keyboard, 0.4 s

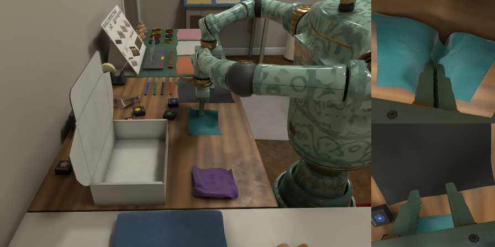R 93 536 1159, 0 100 1, 100 0 0, 35. L 59 599 947, 0 100 0, 0 0 100, 2. Base. Camera 648, 0 57 82, 100 0 0

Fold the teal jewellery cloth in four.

L> d1 r1 x2
